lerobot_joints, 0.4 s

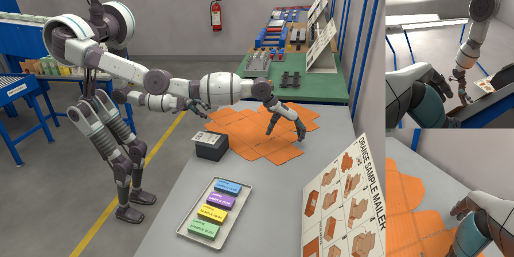R joints 85 1 -26 28 16 -56 13, 1038 -112 849, -6 0 -100, 100 0 -6, 117, tips 21 -11 153, 30 127 154, 5 127 155. L joints 4 3 3 105 126 -37 -118, 588 112 809, 81 -48 -34, -30 17 -94, 45, tips 22 -25 153, 30 -91 154, 6 -91 154. Torso joints 492. Base. Camera 1089 -1250 1565, -34 79 -51, 93 34 -10
{"right_j1.pos": 85.3, "right_j2.pos": 0.8, "right_j3.pos": -25.5, "right_j4.pos": 27.8, "right_j5.pos": 15.9, "right_j6.pos": -56.1, "right_j7.pos": 12.9, "right_grip.pos": 99, "right_thumb_x.pos": 21.1, "right_thumb_y.pos": -11.0, "right_thumb_z.pos": 152.6, "right_index_x.pos": 29.5, "right_index_y.pos": 127.0, "right_index_z.pos": 154.2, "right_middle_x.pos": 5.4, "right_middle_y.pos": 126.6, "right_middle_z.pos": 154.6, "left_j1.pos": 4.0, "left_j2.pos": 3.1, "left_j3.pos": 2.9, "left_j4.pos": 104.8, "left_j5.pos": 126.1, "left_j6.pos": -37.4, "left_j7.pos": -118.0, "left_grip.pos": 38, "left_thumb_x.pos": 21.6, "left_thumb_y.pos": -25.1, "left_thumb_z.pos": 153.0, "left_index_x.pos": 29.7, "left_index_y.pos": -90.6, "left_index_z.pos": 154.4, "left_middle_x.pos": 6.0, "left_middle_y.pos": -90.9, "left_middle_z.pos": 154.3, "t1.pos": 491.7, "forward.pos": 0.0, "left.pos": 0.0, "turn_left.pos": 0.0}

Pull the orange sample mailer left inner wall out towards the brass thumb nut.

{"right_j1.pos": 85.2, "right_j2.pos": 0.6, "right_j3.pos": -25.5, "right_j4.pos": 26.4, "right_j5.pos": 16.2, "right_j6.pos": -54.6, "right_j7.pos": 12.1, "right_grip.pos": 99, "right_thumb_x.pos": 21.1, "right_thumb_y.pos": -11.1, "right_thumb_z.pos": 153.0, "right_index_x.pos": 29.5, "right_index_y.pos": 127.0, "right_index_z.pos": 154.2, "right_middle_x.pos": 5.4, "right_middle_y.pos": 126.8, "right_middle_z.pos": 154.6, "left_j1.pos": 6.3, "left_j2.pos": 4.7, "left_j3.pos": -0.4, "left_j4.pos": 103.1, "left_j5.pos": 129.0, "left_j6.pos": -34.4, "left_j7.pos": -120.7, "left_grip.pos": 30, "left_thumb_x.pos": 21.6, "left_thumb_y.pos": -29.7, "left_thumb_z.pos": 153.0, "left_index_x.pos": 29.7, "left_index_y.pos": -86.6, "left_index_z.pos": 154.4, "left_middle_x.pos": 6.0, "left_middle_y.pos": -85.5, "left_middle_z.pos": 154.3, "t1.pos": 491.8, "forward.pos": 0.0, "left.pos": 0.0, "turn_left.pos": 0.0}
